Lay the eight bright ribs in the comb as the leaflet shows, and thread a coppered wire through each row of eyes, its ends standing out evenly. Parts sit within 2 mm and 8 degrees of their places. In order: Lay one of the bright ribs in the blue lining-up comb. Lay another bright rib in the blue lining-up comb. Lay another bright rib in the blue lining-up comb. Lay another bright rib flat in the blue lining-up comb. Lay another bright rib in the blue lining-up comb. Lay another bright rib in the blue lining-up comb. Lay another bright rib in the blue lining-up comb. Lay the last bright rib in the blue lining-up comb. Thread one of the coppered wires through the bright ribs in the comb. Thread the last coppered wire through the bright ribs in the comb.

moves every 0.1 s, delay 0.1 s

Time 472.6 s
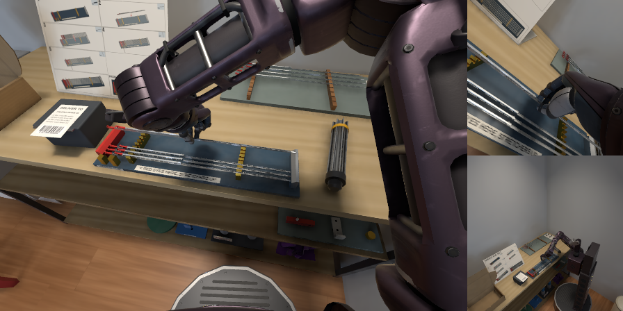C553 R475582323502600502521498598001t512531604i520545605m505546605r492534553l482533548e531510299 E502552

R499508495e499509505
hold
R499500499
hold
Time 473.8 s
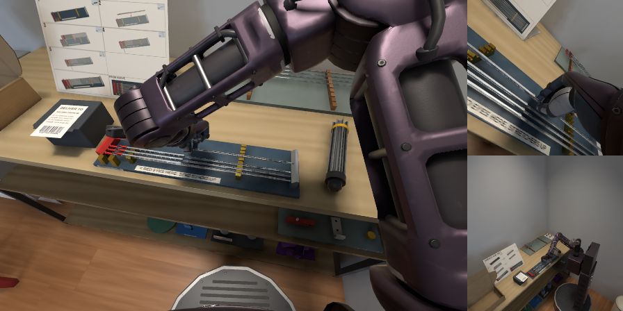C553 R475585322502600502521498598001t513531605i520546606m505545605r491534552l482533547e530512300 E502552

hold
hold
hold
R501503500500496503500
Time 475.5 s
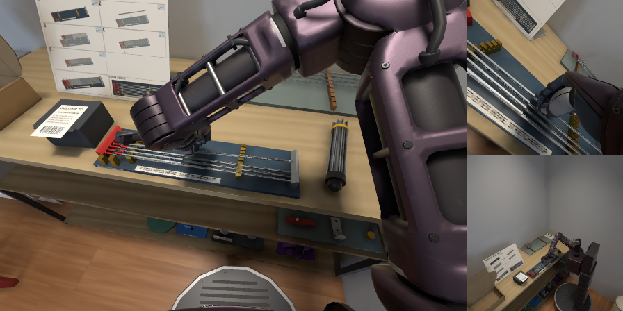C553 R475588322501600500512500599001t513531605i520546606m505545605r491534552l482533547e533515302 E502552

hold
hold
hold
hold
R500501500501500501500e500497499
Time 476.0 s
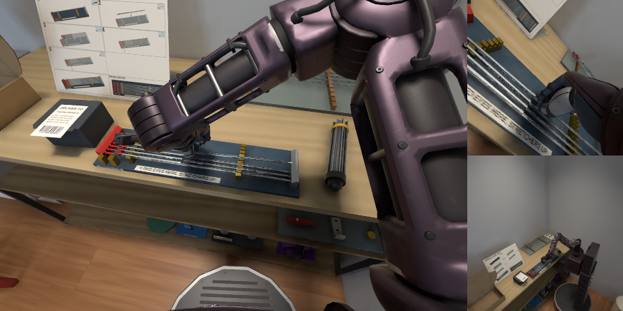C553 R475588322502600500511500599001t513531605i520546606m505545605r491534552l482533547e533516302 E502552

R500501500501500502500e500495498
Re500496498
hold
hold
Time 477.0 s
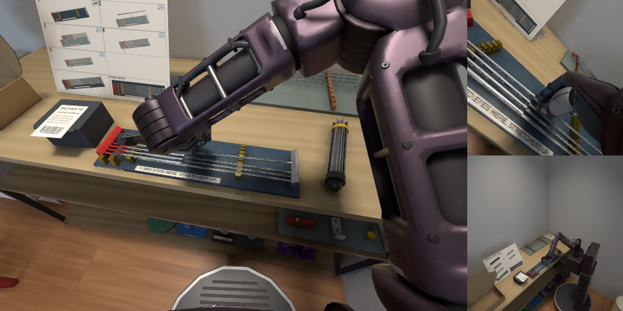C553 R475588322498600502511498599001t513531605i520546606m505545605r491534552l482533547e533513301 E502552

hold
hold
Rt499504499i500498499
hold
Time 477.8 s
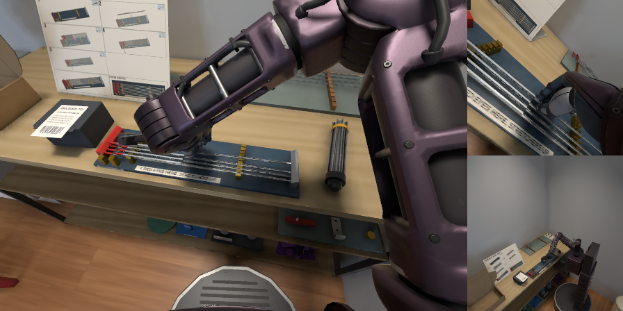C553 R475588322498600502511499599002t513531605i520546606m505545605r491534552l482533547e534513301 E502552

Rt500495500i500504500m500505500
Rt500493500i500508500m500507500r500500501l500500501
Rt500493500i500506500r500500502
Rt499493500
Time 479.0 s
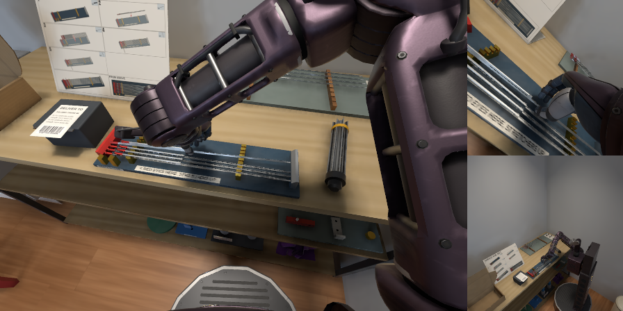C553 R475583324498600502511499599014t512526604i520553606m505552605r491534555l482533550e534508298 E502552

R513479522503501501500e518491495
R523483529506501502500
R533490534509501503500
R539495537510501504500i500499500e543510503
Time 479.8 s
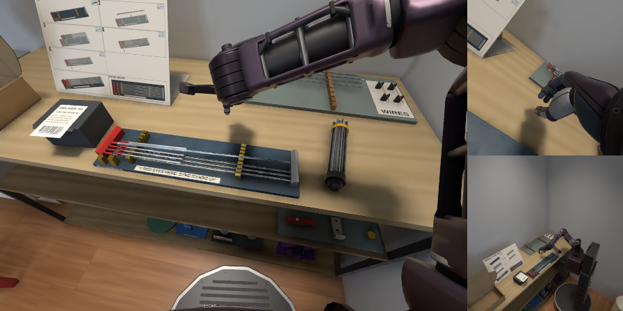C553 R500575351489597524515478596014t512526604i520552606m505552605r491534555l482533550e561511296 E502552

R541497538511502504500e533514496
R540497537511502504500e530516496
R539497537511501504500e528518496
R534497533510501504500e523517496
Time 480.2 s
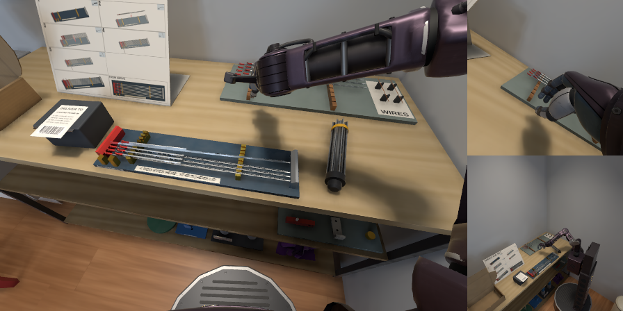C553 R517574367485591538518465592014t512526604i520552606m505552605r491534555l482533550e573518295 E502552

R529497528509501503500
R522498520507501502500
R515498513505501502500
R508498508
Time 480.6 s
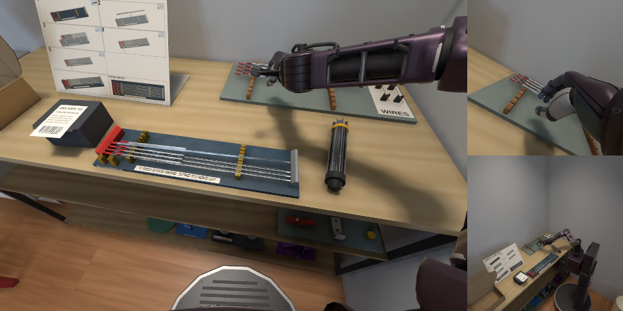C553 R526573376482587546521457588014t512526604i520552606m505552605r491534555l482533550e579523294 E502552

R503499503502500500500
hold
hold
hold
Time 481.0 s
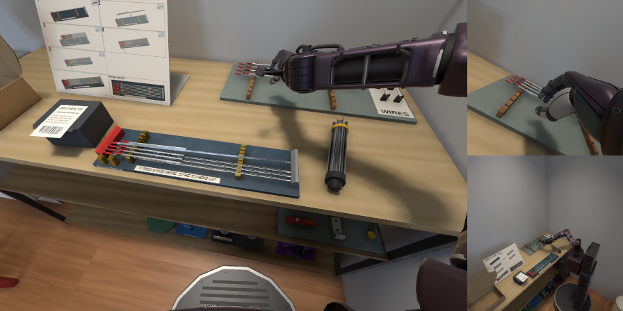C553 R527573377482586548521456587014t512526604i520552606m505552605r491534555l482533550e579524294 E502552

hold
hold
R498498499
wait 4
B500500501
R501500499500501500500 B500499502
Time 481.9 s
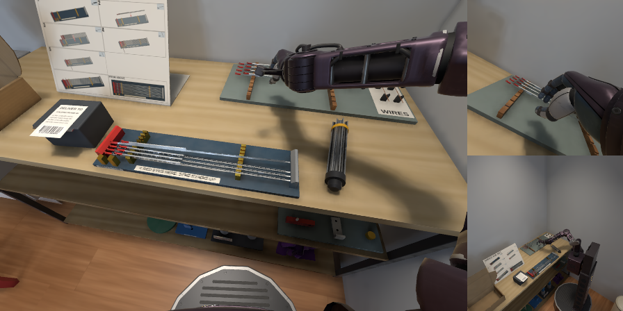C553 R527572377482586548521456587014t512526604i520552606m505552605r491534555l482533550e579523294 E502552

R503500498 B500499504
R505499498500501500500 B500499505
R505499498500501500500 B500499507
R506499497500502500500 B500498509
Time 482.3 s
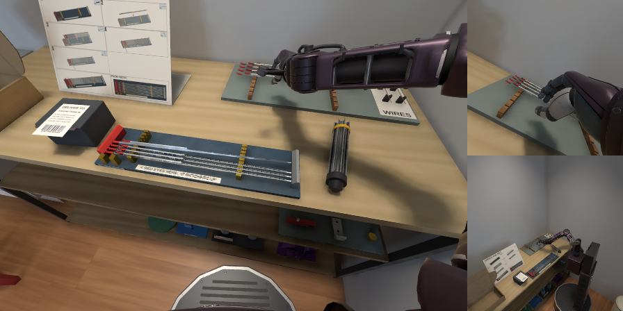C553 R529572377482586548522456587014t512526604i520552606m505552605r491534555l482533550e580524293 E502552

R508500497500502500500 B500497511
R510499497500503500500e504497496 B500497512
R511499496500503500500 B500497513
R511499495500503500500 B500496514
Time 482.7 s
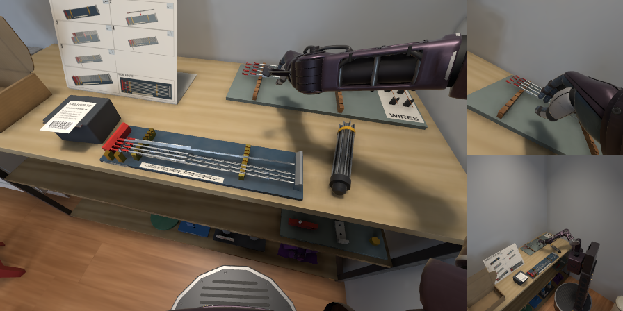C553 R533573376484586548525456586014t512526604i520552606m505552605r491534555l482533550e582523292 E502552

R512499495500503500500 B500496515
R514499495500504500500 B500496517
R515500494500504500500 B500496518
R515500494500504499500 B500495520
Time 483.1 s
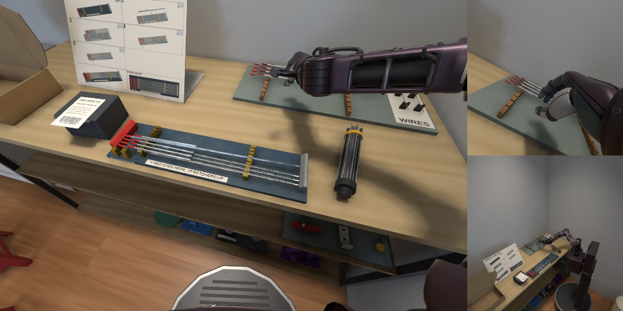C553 R539573374486586549530456585014t512526604i520552606m505552605r491534555l482533550e586524289 E502552

R517499493500504499500 B500495521
R517499493500504500500e509498491 B500495521
R518499492500504500500 B501495522
R518499492500505500500 B501494523
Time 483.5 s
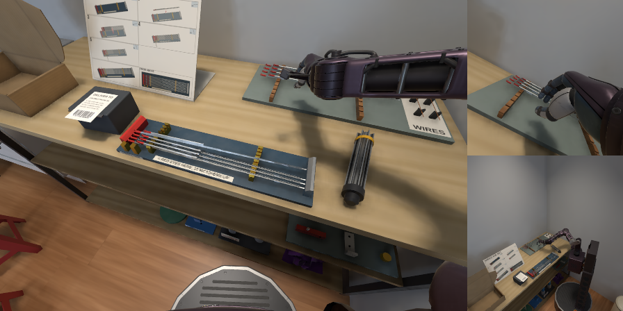C553 R546573371489586550534456583014t512526604i520552606m505552605r491534555l482533550e590524286 E502552

R519500491500505500500 B500494524
R519500491500505500500 B500494524
R519499489500505500500 B500494525
R520499490500506500500e510500488 B500494526
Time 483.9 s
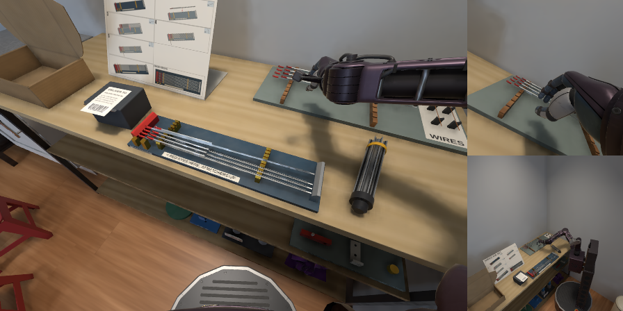C553 R554573368492586551540456580014t512526604i520552606m505552605r491534555l482533550e595525281 E502552

R520500489500506500500 B500494526
R519499488500505499500 B500494525
R519499488500505499500 B500494526
R519500488500505500500 B500494526
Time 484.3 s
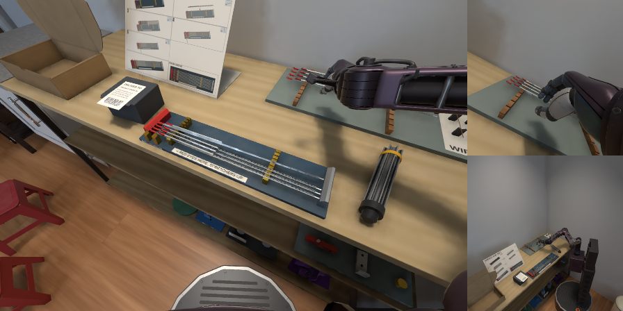C553 R562572363496586551546456577014t512526604i520552606m505552605r491534555l482533550e599525276 E502552

R519500488500506500500 B501493526
R519500487500506500500e510502486 B501493525
R519499487500505500500 B500494525
R517499487500505500500 B500494525
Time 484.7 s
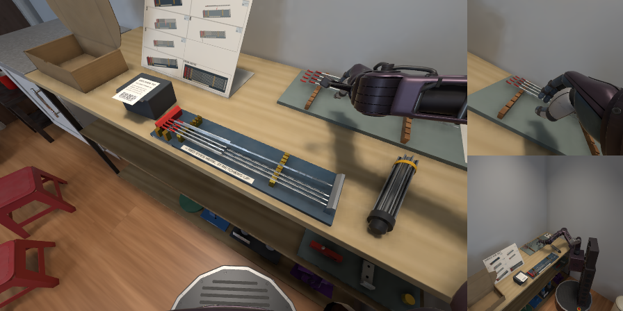C553 R570573358500586551552456574014t512526604i520552606m505552605r491534555l482533550e603527270 E502552

R516499487500505499500 B500494525
R516500487499505499500 B500494524
R516500488499505500500 B500495523
R514499487500505500500 B500495522
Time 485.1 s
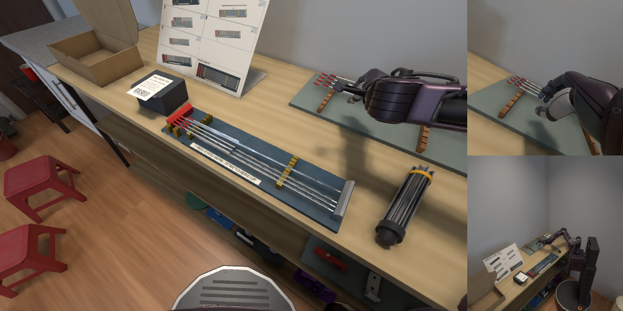C553 R577573353504586551556456570014t512526604i520552606m505552605r491534555l482533550e606529265 E502552

R514500488500504500500 B500495521
R513500488500504500500 B500495520
R512500488500504500500e506503487 B500495520
R511499489500504500500 B500495519
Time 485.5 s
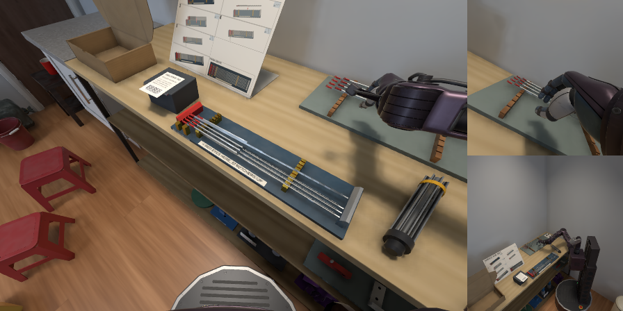C553 R583573348506586551560456567014t512526604i520552606m505552605r491534555l482533550e609532260 E502552

R510499490500504500500 B500496517
R510500490500503500500 B500496515
R508499491500503499500 B500497514
R507499492500503499500 B501497513
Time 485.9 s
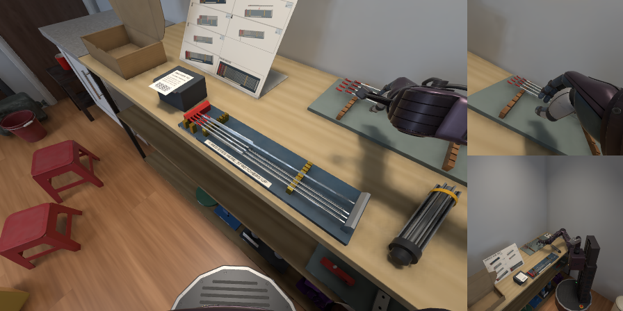C553 R587572345509586550563456564014t512526604i520552606m505552605r491534555l482533550e611534256 E502552

R506500493 B501497512
R506500493500502500500 B500497510
R505500494 B500498509
R503499495500502500500 B500499507
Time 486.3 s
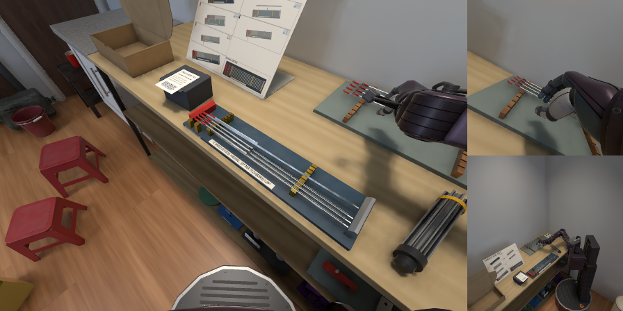C553 R590573342510586550565456562014t512526604i520552606m505552605r491534555l482533550e612536253 E502552

R502499497 B500499505
B500499503
R501499498 B500499502
hold
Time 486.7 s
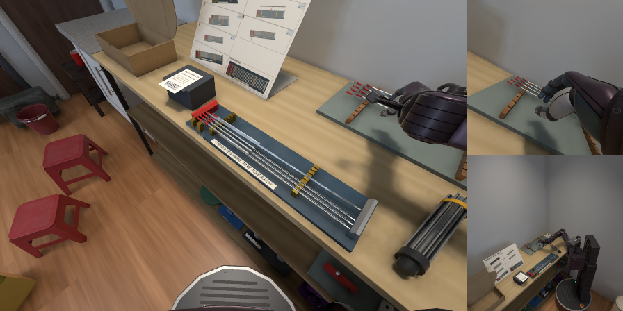C553 R591572341511586550566456561014t512526604i520552606m505552605r491534555l482533550e613537252 E502552

hold
hold
R507500502497500501500
R516501503493501502500e503508495
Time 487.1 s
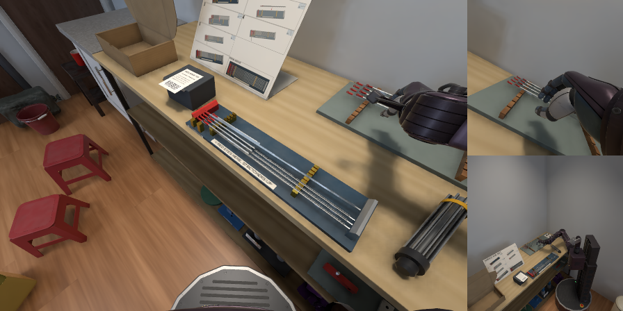C553 R592573341511587549566457562014t512526604i520552606m505552605r491534555l482533550e613537251 E502552

R527501505490501502500e503509494
R534503507487501503500e502508497
R539503509485501503500e500504502
R541504509483502504500
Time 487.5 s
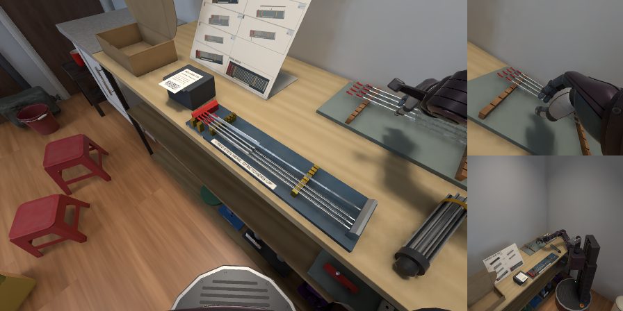C553 R605574343507594533568471567014t512526604i520552606m505552605r491534555l482533550e614540251 E502552

R542503509483502504500
R541503509484502504500
R539505508485502503500
R536507508486501503500
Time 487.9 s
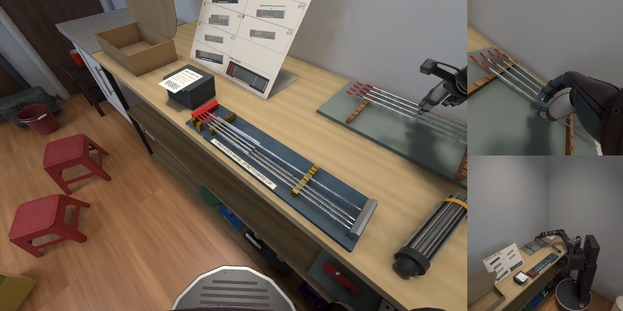C553 R622576346502599511571491569014t512526604i520552606m505552605r491534555l482533550e611536257 E502552

R526512506490501502500
R515515503494501500500
R506515500
R502511500499500499500
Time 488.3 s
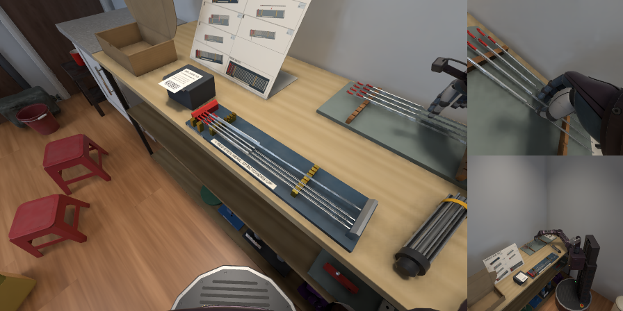C553 R629581347500600500572500569014t512526604i520552606m505552605r491534555l482533550e609536263 E502552

R500507499500500500500
hold
hold
hold
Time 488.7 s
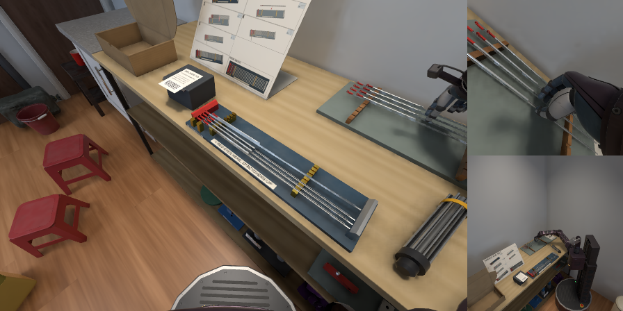C553 R630583347500600500572500569014t512526604i520552606m505552605r491534555l482533550e609537263 E502552

hold
R495492497
R490485494
R482480491502500500500
R473481490503500500500
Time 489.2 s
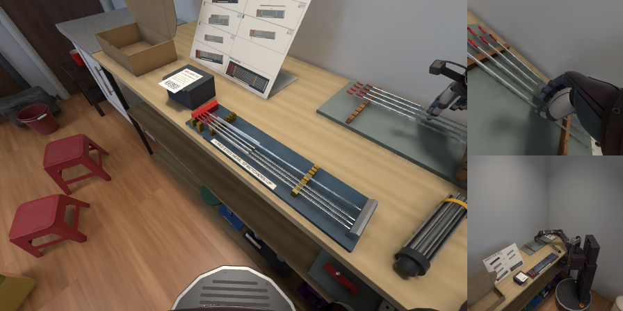C553 R626579346500600501572499569014t512526604i520552606m505552605r491534555l482533550e610536260 E502552

R461486489506500500500
R451491490508500500500
R445494489509500500500
R443494490509500501500
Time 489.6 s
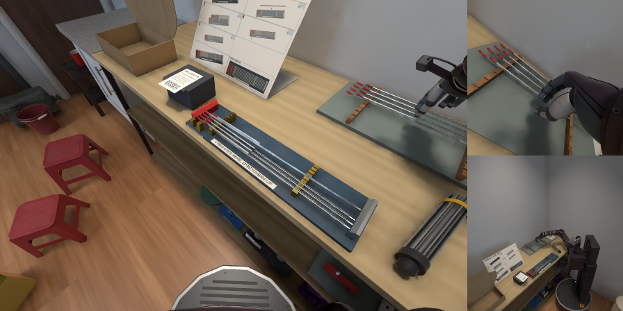C553 R608575342501599511572492569014t512526604i520552606m505552605r491534555l482533550e612537256 E502552

R443494490509500501500
R443495490509500501500e496490506
R442495490508500501500e491477511
R443496490506499501500e485465515
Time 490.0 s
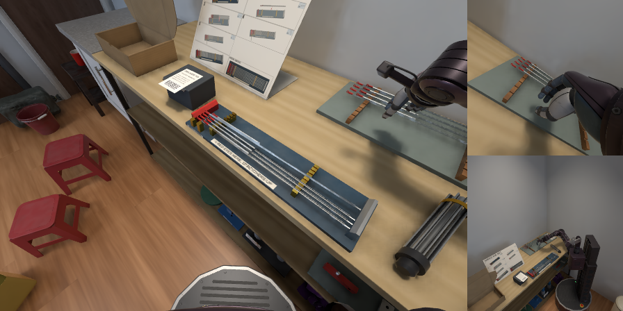C553 R586572339500597524572483567014t512526604i520552606m505552605r491534555l482533550e610533258 E502552

R442498491e477457522
R443501491499499500500e469456528
R444503491495499499500e462458532
R444504491492498499500e454456531
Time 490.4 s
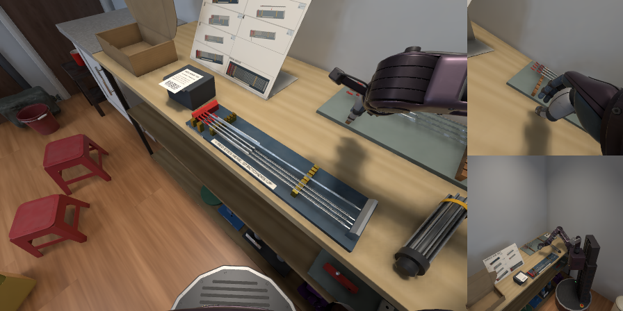C553 R563573335500597525571483568014t512526604i520552606m505552605r491534555l482533550e599516268 E502552

R444504492490497500500e445455527
R443504492490497500500e439458523
R443504492490498500500e441470522
R444505492490498500500e444479520
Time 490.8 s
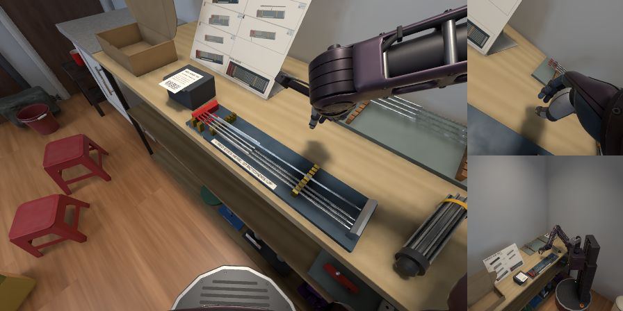C553 R541575332500599512569491572014t512526604i520552606m505552605r491534555l482533550e576500279 E502552

R448507491491498500500e447486517
R454510491492498500500e455493515
R464514490
R475516490497499500500
